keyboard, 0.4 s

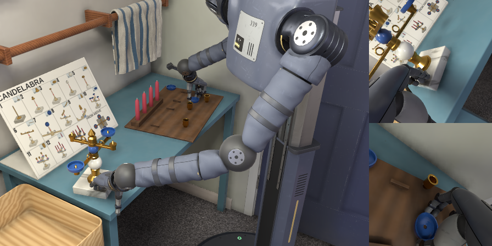R 70 859 1765, 0 100 0, 59 0 81, 48, tips 15 11 125, 24 73 126, 7 75 125, -10 40 66, -21 39 60. L -214 850 1001, -18 98 9, 51 17 -84, 96, tips 15 12 123, 21 -106 124, 4 -106 125, -13 -107 122, -28 -104 102. Base. Camera 882, 1 49 87, 100 -3 0

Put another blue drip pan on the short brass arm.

R> a1 r8 x18 thumb 1 11 -1 index -1 -3 0 middle 0 -6 -1 ring 0 0 -3 little 0 0 -3
